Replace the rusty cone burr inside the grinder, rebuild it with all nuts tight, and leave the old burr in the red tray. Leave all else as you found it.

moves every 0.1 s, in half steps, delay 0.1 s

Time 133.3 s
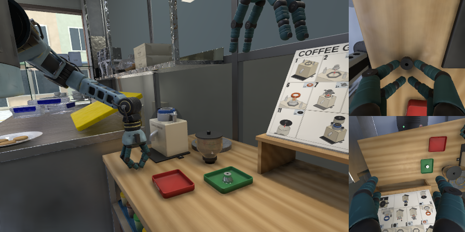C511 R543485347500600500463500593112t519434631i519566631m481566631r481434631e508453283 L460577420504600493586500551032t519524631i519476631m481487628r481514628e391488439

L498496498r500507502
L498478498r500504501
L500454500502502500500
L503418508504508499500m500498500r500502500
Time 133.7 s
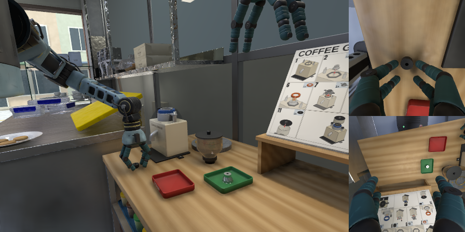C511 R543485347500600500463500593112t519434631i519566631m481566631r481434631e508453283 L460575420504600493586500551033t518525631i519476631m481478631r481522631e390486440

L507388519506514501500
L512370538506518501500
L520366558507518503500
L525370575507518503500
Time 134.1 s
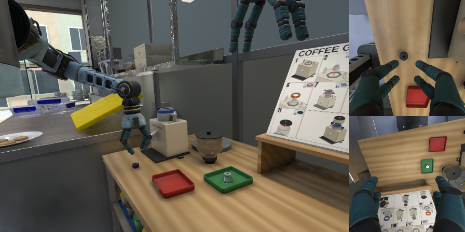C511 R543485347500600500463500593112t519434631i519566631m481566631r481434631e508453283 L462553426503600497590498543032t518525631i519476631m481476631r481524631e387477442

L529376588507518503500
L533384600506518501500
L536392608506518501500
L537402615507518503500
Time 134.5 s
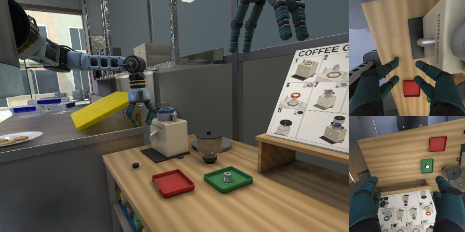C511 R543485347500600500463500593112t519434631i519566631m481566631r481434631e508453283 L467533443502600500595498533032t518525631i519476631m481476631r481524631e389474442

L540412621509518503500
L544428629509520503500
L544446633509520503500
L541474625509520505500
